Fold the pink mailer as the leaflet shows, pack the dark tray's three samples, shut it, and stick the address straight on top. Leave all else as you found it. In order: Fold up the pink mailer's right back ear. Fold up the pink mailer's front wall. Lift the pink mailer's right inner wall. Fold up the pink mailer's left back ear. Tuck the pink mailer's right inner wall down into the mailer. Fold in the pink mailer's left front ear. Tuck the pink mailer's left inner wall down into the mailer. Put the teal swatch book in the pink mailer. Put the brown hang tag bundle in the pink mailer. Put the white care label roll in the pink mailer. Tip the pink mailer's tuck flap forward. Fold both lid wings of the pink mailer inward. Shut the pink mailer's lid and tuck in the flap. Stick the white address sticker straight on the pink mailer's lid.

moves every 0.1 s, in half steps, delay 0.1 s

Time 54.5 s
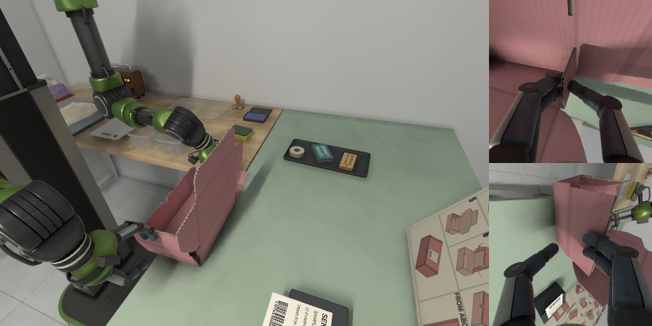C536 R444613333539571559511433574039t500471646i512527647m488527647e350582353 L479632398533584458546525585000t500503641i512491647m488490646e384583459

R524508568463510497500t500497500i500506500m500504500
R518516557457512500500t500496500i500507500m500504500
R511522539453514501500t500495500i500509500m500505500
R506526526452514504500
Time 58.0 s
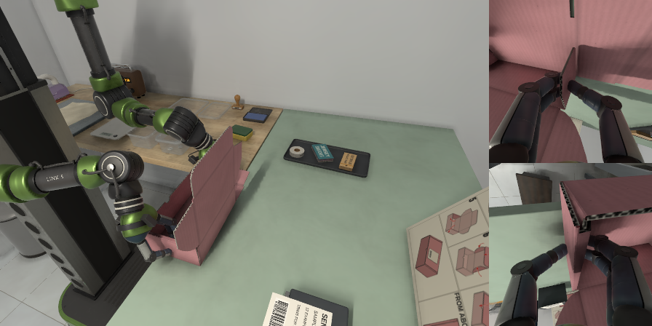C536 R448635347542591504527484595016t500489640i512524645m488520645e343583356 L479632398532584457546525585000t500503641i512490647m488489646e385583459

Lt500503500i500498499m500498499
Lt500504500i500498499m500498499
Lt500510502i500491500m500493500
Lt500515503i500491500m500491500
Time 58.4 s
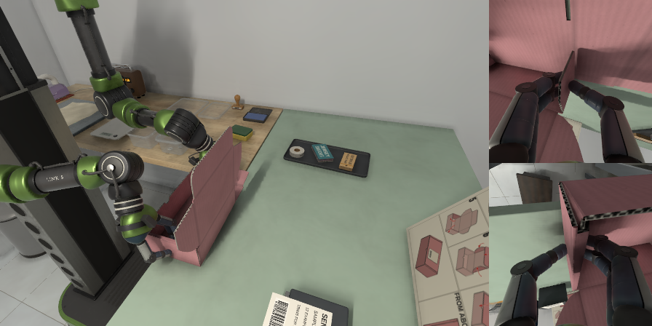C536 R448635347542591503527484595016t500489640i512523645m488520645e343583356 L479634398531585458546525585003t500507641i512487647m488486646e385583458

Lt500512503m500494500
Lt500508502m500497500
hold
L495480498t500504501i500498500m500498501
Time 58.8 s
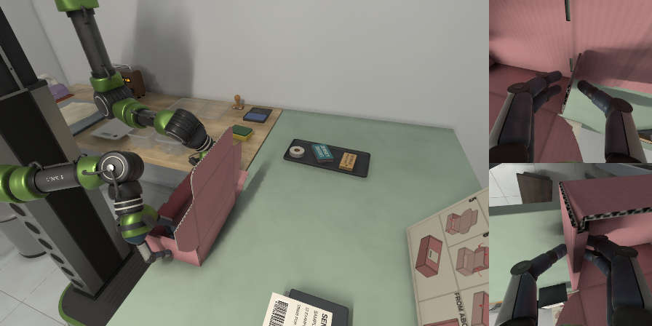C536 R448635347542591503527484595016t500489640i512523645m488520645e343583356 L479634398531585458546525585024t500520645i512479647m488479646e385583458

L486448497
L478420487497500503500m500498500
L472410472493502509500
L471416443485502521500
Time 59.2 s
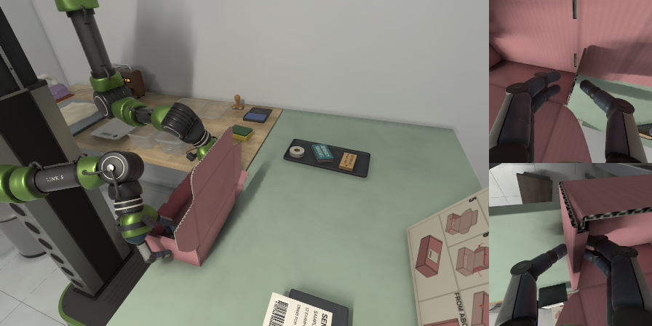C536 R448635347542591503527484595016t500489640i512523645m488520645e343583356 L477625398531585458546526585029t500523645i512477647m488477647e385583459

L469432409474504534500
L467450382466504545500
L462470369462504551500
Rt500514494m500476491 L460482363459506555500
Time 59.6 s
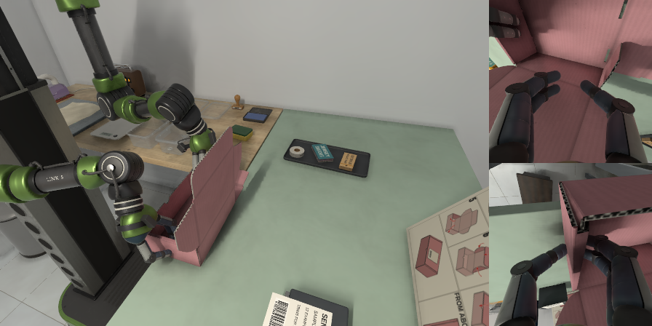C536 R448635347542591503527484595016t500489640i512523645m488520645e343583356 L472615383515582445540545579030t500524646i512477647m488477647e393582451

L458488364457506555500
L459494368458504553500
L461498371459504550500
L461502378468504540500
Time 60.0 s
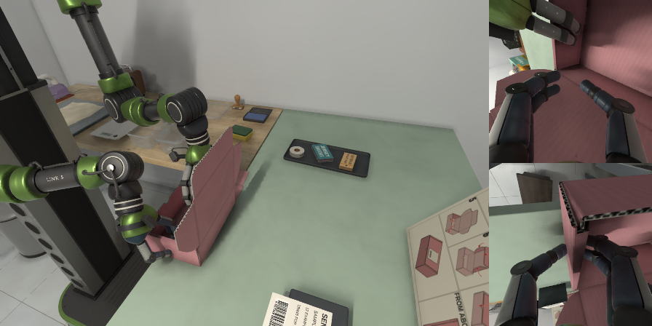C536 R448635347542591503527484595016t500488641i512523645m488520645e343583356 L465613361491569428525572565030t500524646i512477647m488477647e402580443

L461508384480502525500
L468508407490500513500
L477508440
hold
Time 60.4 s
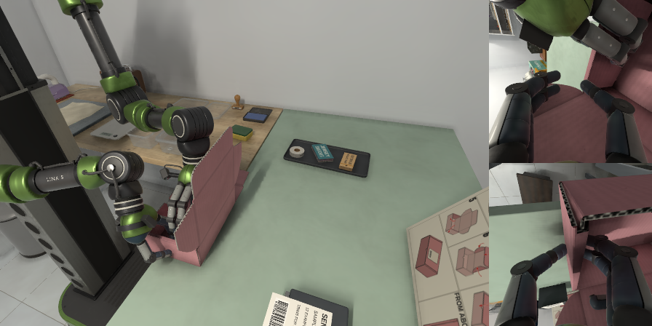C536 R448635347542591503527484595016t500488641i512523645m488520645e343583356 L459614343481558421515582556030t500524646i512477647m488477647e406577437

hold
hold
hold
R500516504490504508500t500511496i500484495m500482494
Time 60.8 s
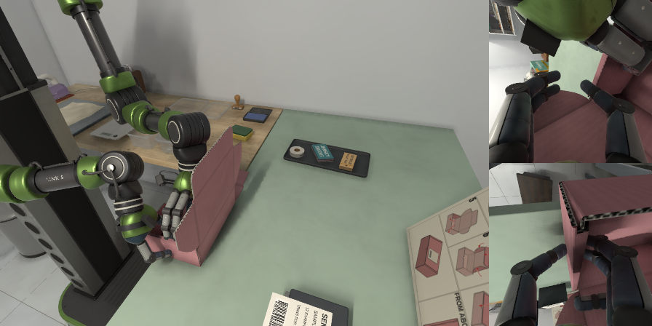C536 R448635347542591503527484595016t500488641i512523645m488520645e343583356 L458614341481557420514582556030t500524646i512477647m488477647e406577437

R502516512480508510500t500504499i500494499m500493499
R503516514480508510500t500499500i500501500m500501500
Rt500496503i500500501m500500501
R500512504497502503500t500509498i500491498m500491498
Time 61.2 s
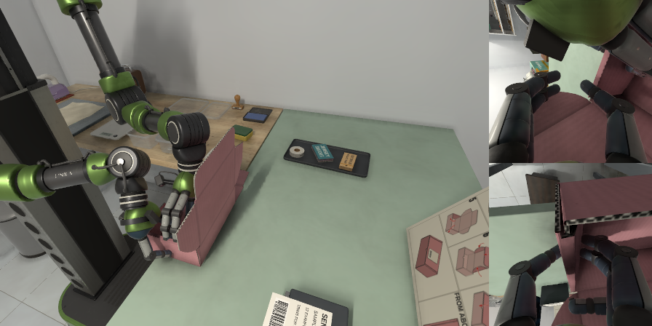C536 R448637348538592494531494595022t500484642i512524645m488521645e347583356 L458614341481557420514582556030t500524646i512477647m488477647e406577436

R497502499504498500500t500521491i500481495m500481494
R496498495507498497500t500526487i500479493m500479492
R495498493509496496500
R495498493509496496500t500519491i500485495m500484494 L498498501
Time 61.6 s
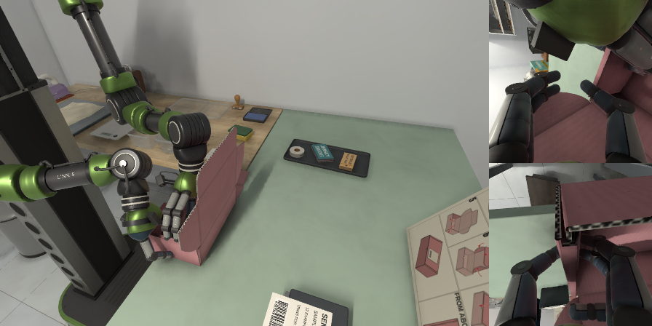C536 R448637348539592497530490595012t500489642i512519645m488517645e346583356 L458614341481557420514582556030t500524646i512477647m488477647e406577437

R495498493509496496500t500513494i500490497m500488496
R497496493509496496500t500510495
R497496493507496497500t500512495i500490498m500488497
R499496496506498498500
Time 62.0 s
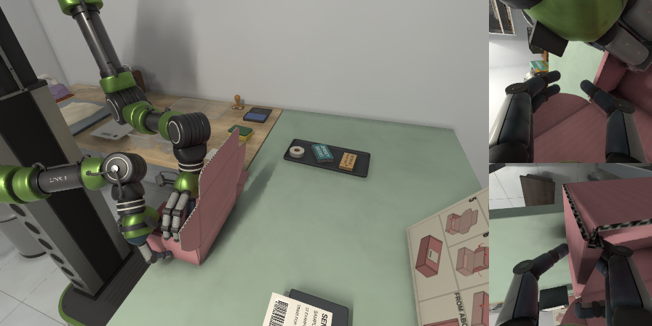C536 R448637346541591503527485595009t500490641i512517645m488516645e344583356 L458614341481557420514582556030t500524646i512477647m488477647e406577437

R497498499
Rt500514494i500489496m500486495
hold
hold
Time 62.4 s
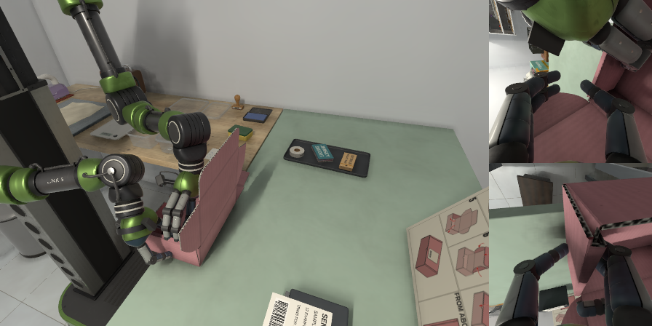C536 R448637346541591504527483595008t500491642i512516645m488515645e343583356 L458614341481557420514582556030t500524646i512477647m488477647e406577437

hold
hold
R496498501
hold
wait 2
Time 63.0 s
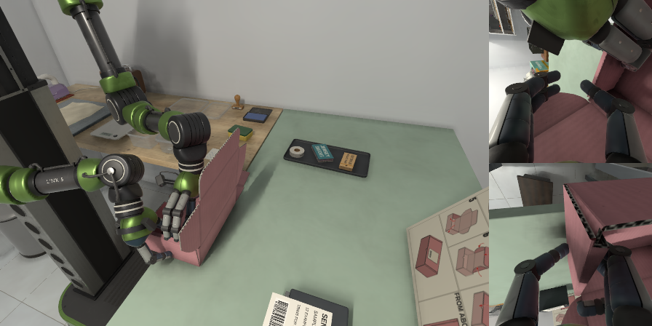C536 R447637346541591504527483595008t500491642i512516645m488515645e343583356 L458614341481557420514582556030t500524646i512477647m488477647e406577437

R498500501 L503508501
L507516502
L508514503
L505510502
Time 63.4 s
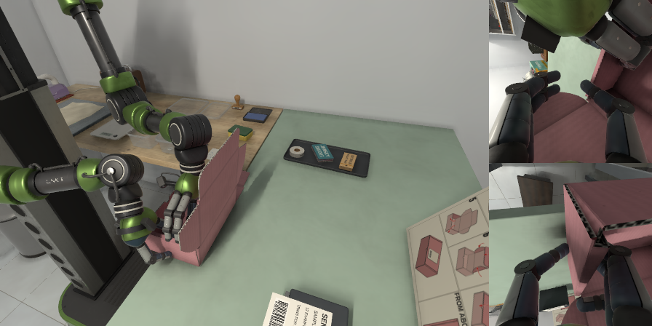C536 R447637346541591504527483595007t500491642i512516645m488515645e343583356 L459616341481557420514582556030t500524646i512477647m488477647e407577436

L501510502
R498498501 L499514503
L500518504
L500522504
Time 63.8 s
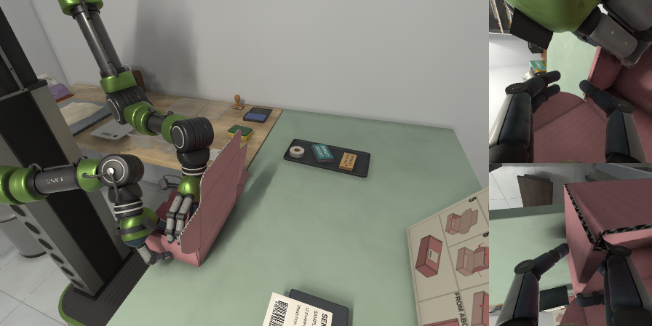C536 R447637346541591504527483595008t500491642i512516645m488515645e343583356 L460618341481557420514582556026t500520644i512477647m488477647e407577437

Rt500515493i500488496m500485495 L500524504t500505501
Rt500518491i500486495m500483494 L500524504t500508502
Rt500520489i500485494m500482492 L500522504t500512503
Rt500517491i500487495m500484493 Lt500515505
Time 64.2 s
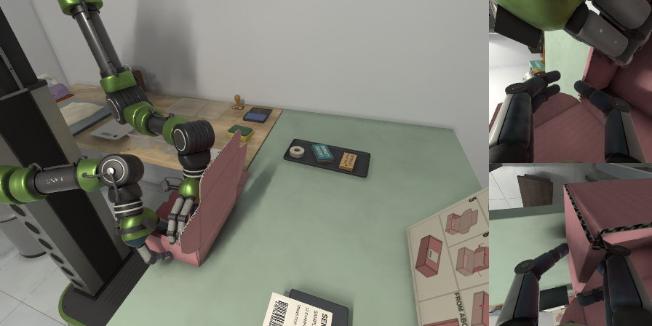C536 R447637346541591504527484595007t500491642i512516645m488514646e343583356 L460620342481557420514582555019t500513641i512477647m488477647e407577437

Rt500512495i500492497m500489496 Lt500519506
Rt500508497i500495498m500492497 Lt500522506
Rt500505498i500497499m500494498 Lt500525506
Rt500503499i500499500m500496499 Lt500528506
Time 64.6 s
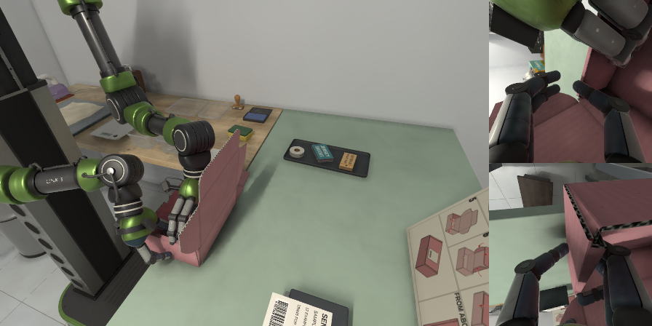C536 R447637346541591504527484595008t500490643i512516646m488515646e343583356 L460620342481557420514582555018t500512642i512477647m488477647e407577437

Rt500502499i500501500m500497499 Lt500530507
Rt500501500i500501500m500498499 Lt500531506
Rt500501500i500502500m500499499 Lt500532506
Ri500499500m500499500 L497516499t500534505
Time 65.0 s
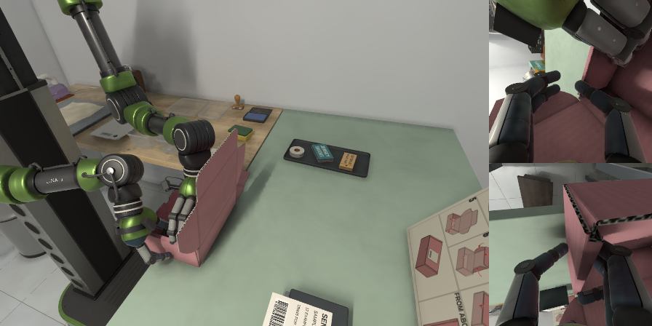C536 R447637346541591504527484595011t500489644i512518646m488515646e343583356 L460619342481557420514582555021t500516643i512477647m488477647e407577437

Rt500501500i500499500 Lt500535505
Rm500499500 Lt500536504
Lt500537504
Rt500501500 Lt500538504
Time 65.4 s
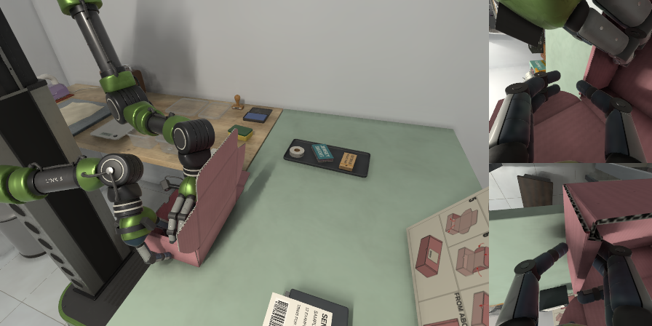C536 R447637346541591504527484595011t500488644i512517646m488516647e343583356 L460619342481557420514582555024t500518644i512477647m488477647e407577437

Rt500500501 Lt500538503
Ri500501500 Lt500538503
R503502497
hold
Ri500500501
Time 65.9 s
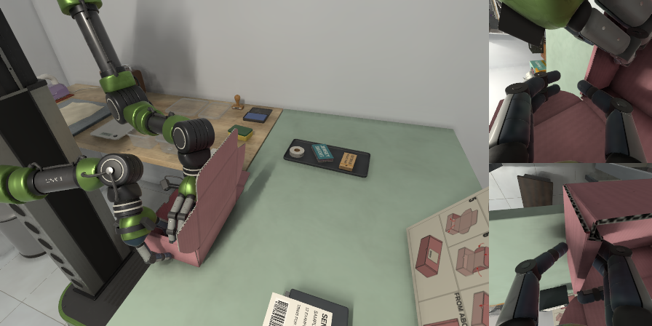C536 R447637346541591504527484595012t500488645i512518646m488516647e343583356 L460618342481557420514582555025t500519644i512477647m488477647e407577437

Rt500499500
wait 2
Rt500499500m500499500 L497508499
Rt500495500i500502500m500502500 L497490497
Rt500491500i500504500m500506500 L497470499
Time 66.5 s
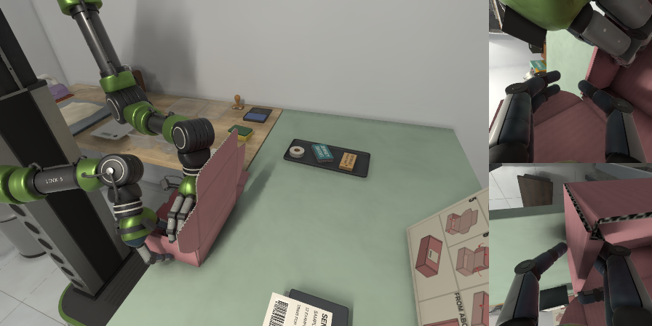C536 R447637346541591504527483595015t500486645i512518647m488517647e343583356 L460617341481557420514582555030t500525646i512477647m488477647e407577436

Rt500490500i500505500m500506500 L499456509t500536500i500496500m500496500
Rm500505500 L499458554503498497500t500538496i500488500m500488500
L497468604504498494500t500528495m500488500
Ri500500499 L492474640505498492500t500497499
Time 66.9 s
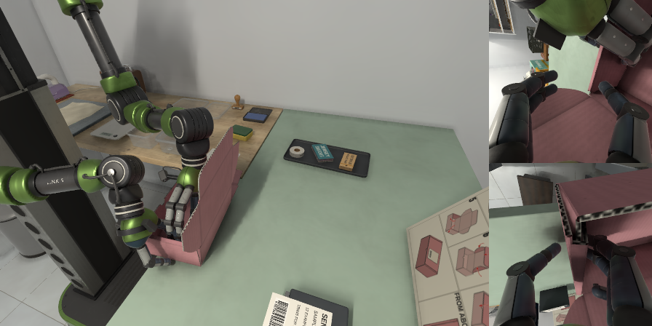C536 R448637345541591504527483595031t500476645i512524647m488523647e343583356 L460611348482558421515581557078t500563645i512468647m488468647e405578440

R495490504503500501500 L484482657506498489500t500477501
R486448503512500504500t500501500i500499499 L474488658506500489500t500475501
R481402505524500508500 L467494657506500489500t500484500
R491382521532500511500i500498500 L462496656506498489500
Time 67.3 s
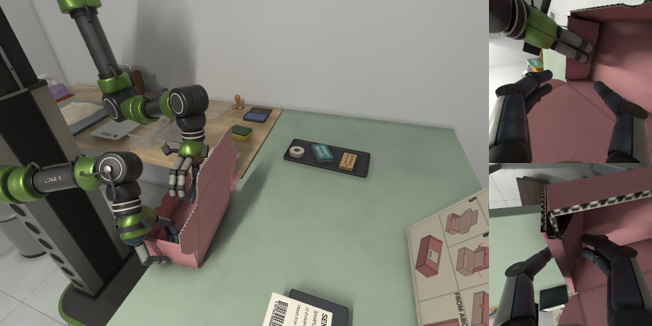C536 R446630346539591509528479594032t500475646i512524646m488523647e343583356 L457608373486562423519578559058t500540645i512465647m488465647e393582453

R510392543537498513500i500498500 L459498655506498489500
R545436566539498513500i500499500 L458502656508498488500
R572484579540498515500 L459510655507498491500
R584538577540498515500 L461532644506500493500
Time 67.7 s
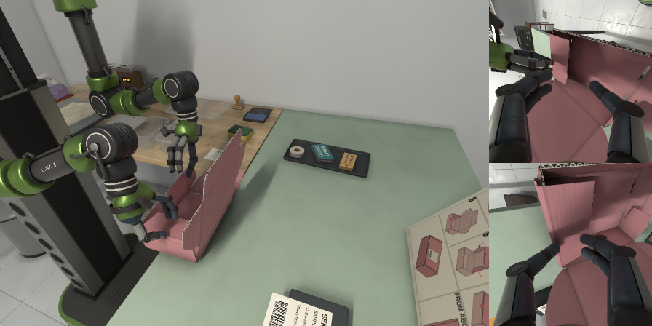C536 R451618355533590529529461587030t500476645i512523646m488523647e354582356 L451609398491566425523575562055t500537646i512465647m488464647e376582463

R580576568538500515500 L467558624
R559594548530500512500 L480586587
R538596532522500507500t500498501 L492598550
R517590517t500496501 L499578520
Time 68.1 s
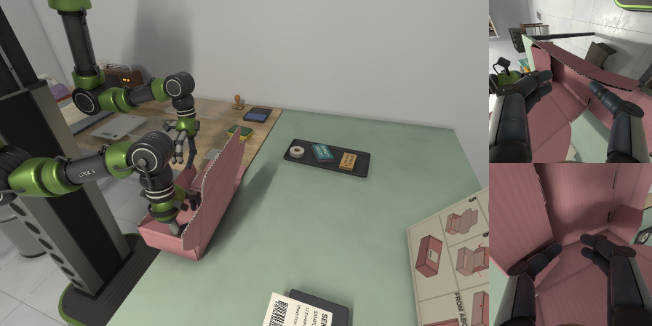C536 R463627365526587542532451581027t500479645i512523646m488523647e368579356 L447620415492566425524574563055t500537646i512465647m488464647e364580463

R504588505511500502500t500495501
R501498491502500499500t500494501i500498500m500498500 L503492492500500500500
R505502490502500499500
Rt500495500i500499500
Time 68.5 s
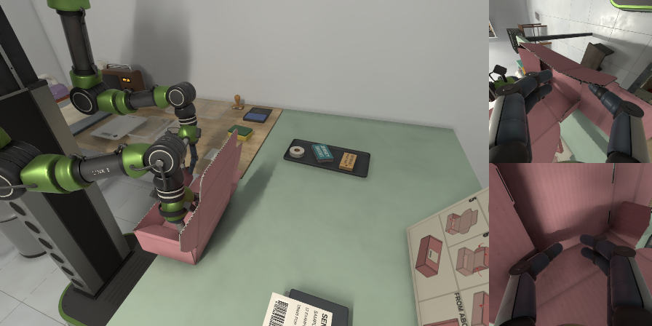C536 R464631366524589539534455582028t500477646i512521646m488522647e370579357 L447624415492566425524574563055t500537646i512465647m488464647e363580464

hold
L495496504500500500500
hold
R497498503502500499500t500501500
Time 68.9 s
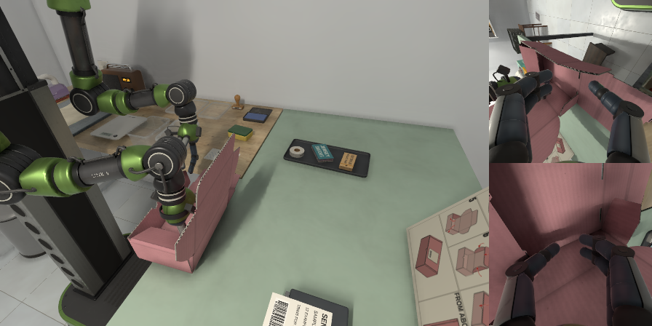C536 R465630366526588540534453582029t500475646i512521646m488521647e370579356 L447622415492566426524574563055t500537646i512465647m488464647e363580463

hold
Rt500502500
R492500497502498499500t500499500i500502500m500502500 L499500503
R466504494510492498500t500499500 L498498522500498500500
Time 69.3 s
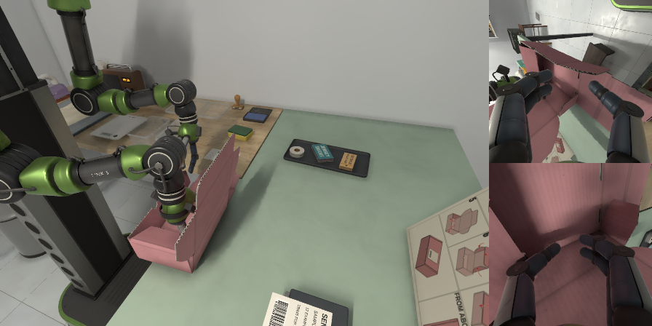C536 R465630366526588541534452581028t500476646i512521646m488522647e370579356 L447623415491566426524574563055t500537646i512465647m488464647e364580463

R443514490516488498500 L494498539500494500500
R445528491 L477500541502492499500
R466538494508494499500 L461502532502492499500
R484540498 L449506513502494499500
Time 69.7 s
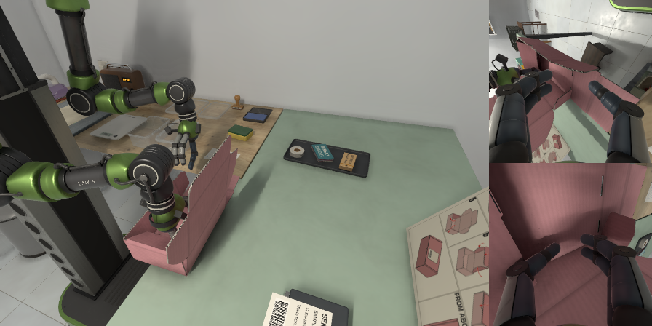C536 R458634365524584548529447580030t500476646i512523646m488523647e363581355 L445623421494567426522574564055t500537646i512465647m488464647e359579462

R493536498 L451512491502494499500
L464520456
L474524433
L486520441
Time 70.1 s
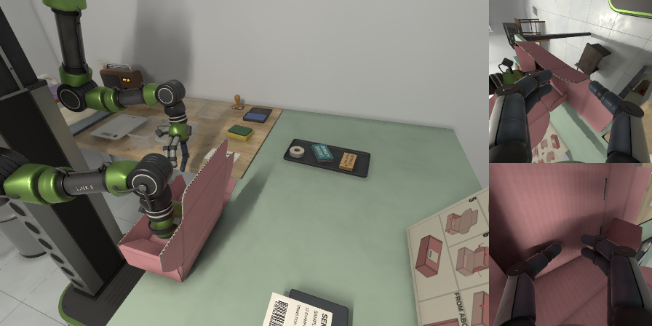C536 R457637365524584548528447580027t500479645i512523646m488523647e363581355 L438625416496567426520573565055t500537646i512465647m488464647e353577467

R498508501t500496501
Rt500495501
Rt500494502
Rt500493502
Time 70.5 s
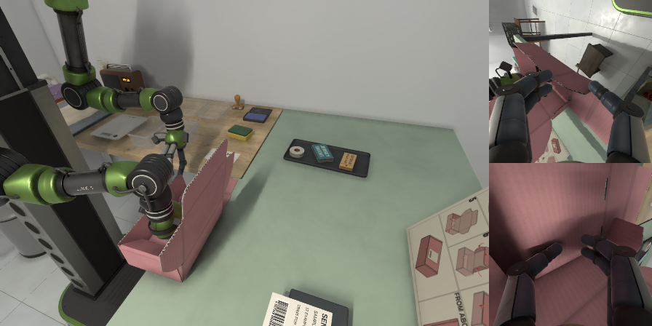C536 R457637365524584548529447580027t500479644i512523646m488523647e363581355 L438627412496567426520573565055t500537646i512465647m488464647e354577469

hold
Rt500492502
Rt500491502
L499500503
Rt500490503
hold
Rt500489503
hold
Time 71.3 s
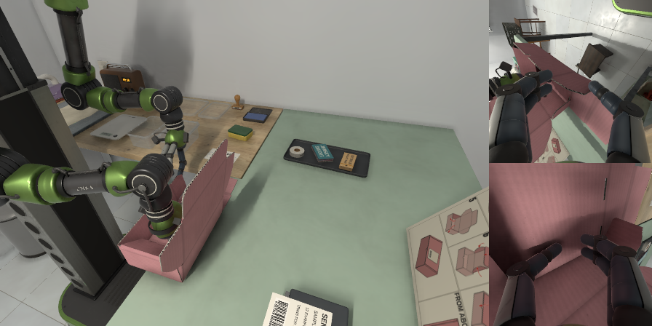C536 R457637365524584548528446580028t500478645i512523646m488523647e363581355 L438627412496567426520573565055t500537646i512465647m488464647e354577469

Rt500489503
Rt500488503
R504510500
R515510501t500487503
R527510502
R533510502
